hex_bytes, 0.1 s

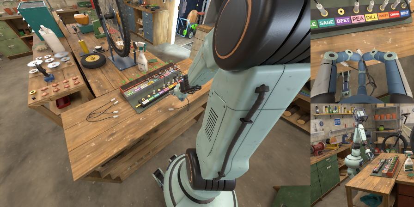R 151 522 500, -7 85 52, 100 8 1, 8, tips 0 -13 131, 9 4 133, -11 5 133. Base. Camera 1510, 0 78 63, 100 0 0

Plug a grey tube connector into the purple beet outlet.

82980881C8607F76A3FF1800800800800800800800800800800800800
